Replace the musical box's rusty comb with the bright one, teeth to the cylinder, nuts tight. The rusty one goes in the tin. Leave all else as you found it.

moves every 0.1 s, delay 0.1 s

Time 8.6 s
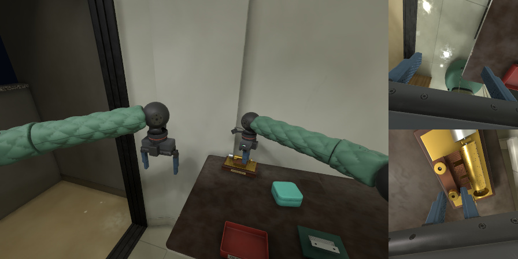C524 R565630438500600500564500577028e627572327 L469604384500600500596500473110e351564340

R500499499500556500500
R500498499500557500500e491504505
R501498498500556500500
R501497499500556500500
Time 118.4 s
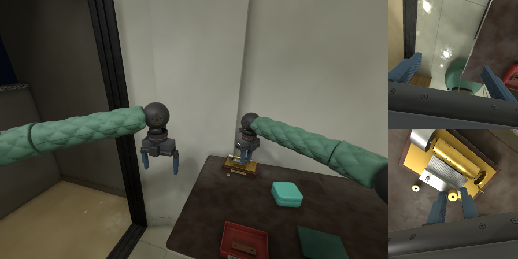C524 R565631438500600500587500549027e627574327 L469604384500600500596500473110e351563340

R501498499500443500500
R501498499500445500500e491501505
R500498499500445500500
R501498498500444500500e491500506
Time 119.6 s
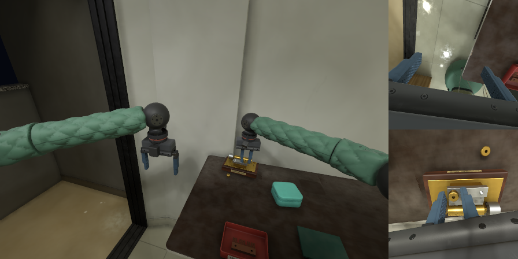C524 R565631438500600500401500511027e628571327 L469604384500600500596500473110e351564340

R500498499501467500500
R501497499500488500500
hold
hold
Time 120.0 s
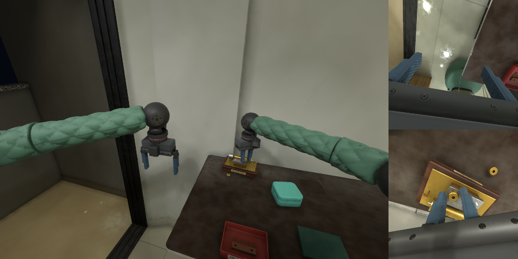C524 R565630438500600500404500472027e627570327 L469604384500600500596500473110e351564340

R500499498500523500485
R500499498500545500500e492505504
R501499499500553500500
R501498499500554500500
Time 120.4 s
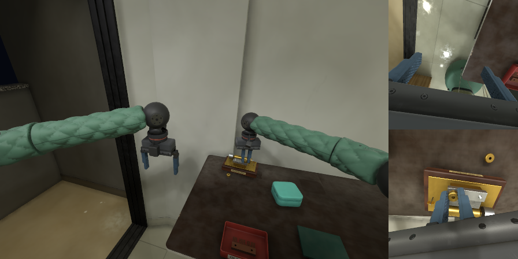C524 R565630438500600500401500514017e627570327 L469604384500600500596500473110e351563340

R501498499500554500500e492504504
R501498499500555500492
R501498499500555500500
R501498499500553500500e491506505
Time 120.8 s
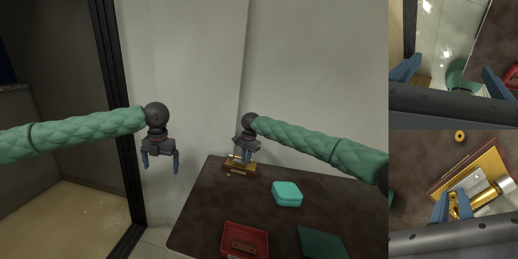C524 R565630438500600500442500582017e628571327 L469604384500600500596500473110e351563340

R501498499500555500500
R501498498500554500500e491503506
R501498498499554500500
R501498498499555500500
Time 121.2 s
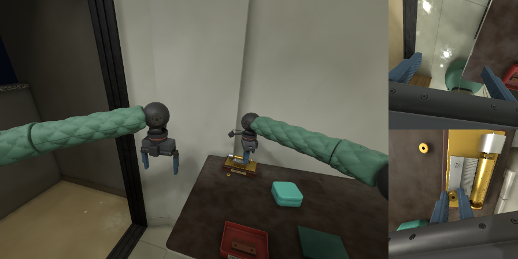C524 R565630438500600500519500598017e628572327 L469604384500600500596500473110e351563340

R501498498500555500500e491507505
R501498498500553500500
R501498498499554500500e491505504
R501498498499554500500
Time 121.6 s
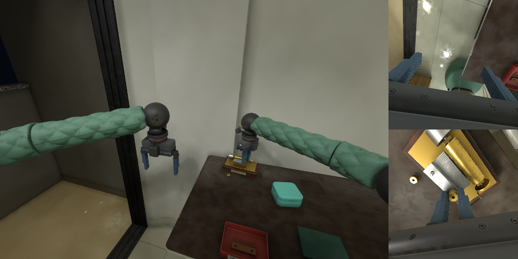C524 R565631438500600500585500553017e628574326 L469604384500600500596500473110e351563340

R501498498500555500500e492505504
R501498498500553500500
R501498498500554500500
R501498498500552500500e490506506
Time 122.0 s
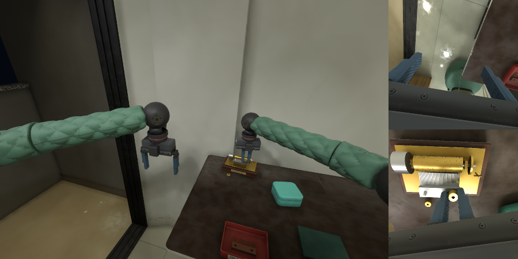C524 R565630438500600500597500474017e628574326 L469604384500600500596500473110e351563340

R501498498500538500500
R501498498500525500500
R501498498500520500500
R500498498500518500500e491502505
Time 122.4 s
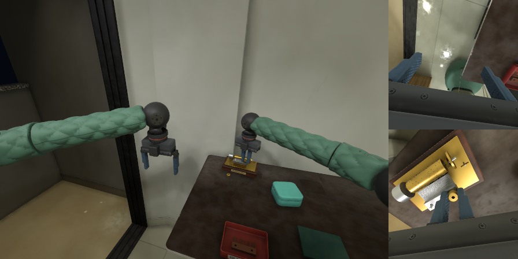C524 R565630438500600500571500430017e627575326 L469604384500600500596500473110e351563340

R501498498500498500500
hold
hold
R501498498500499500500
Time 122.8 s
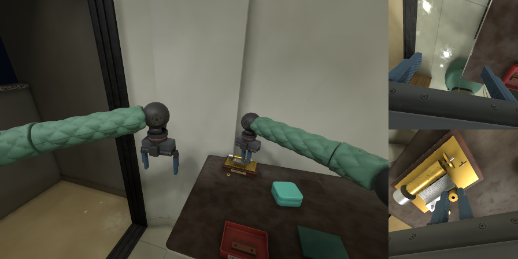C524 R565630438500600501569500428017e628575326 L469604384500600500596500473110e351563340

hold
R500498498500500500500
R500498498500506500500
R500498498500514500500
R501498498500518500500
R501498498500518500500
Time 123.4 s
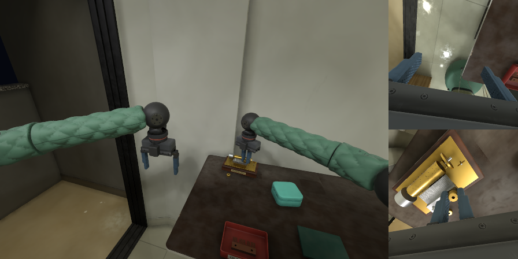C524 R565630438500600501563500422017e627575326 L469604384500600500596500473110e351563340

R501498498500512500500
R500498498500506500500
hold
hold
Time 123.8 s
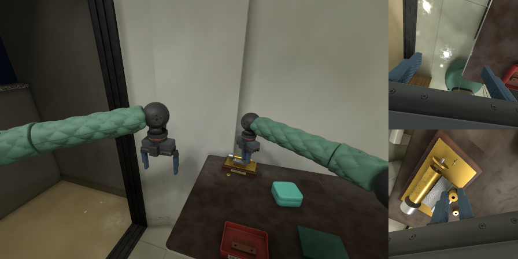C524 R565630438501600501548500412017e627576326 L469604384500600500596500473110e351563340

R501498498500500500500
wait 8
R501498498500500500514
hold
hold
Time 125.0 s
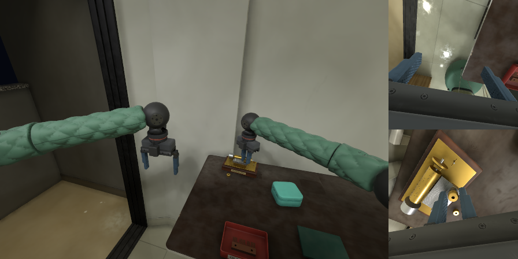C524 R566630438501600501548500412031e627576326 L469604384500600500596500473110e351563340

hold
R498495499500498500500
R494487497499494501500
R483484493499489501500
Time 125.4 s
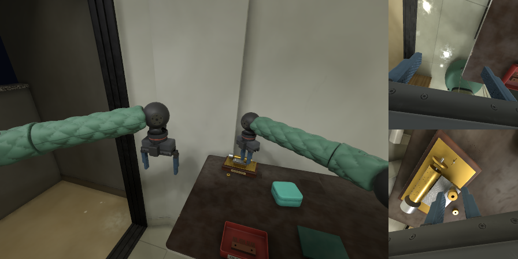C524 R565629438500600500550500413031e627576327 L469604384500600500596500473110e351563340

R468488487500483500500
R460496484500478500500
R462500485500477500500e483504508
R470509487500477500500e485505507
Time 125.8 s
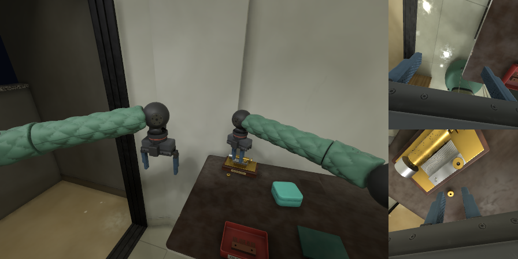C524 R551626433500600500571500429031e624575328 L469604384500600500596500473110e351564341

R480519491500477500500
R490527495500480501500
R497528498500485501500
R500522498500490500500
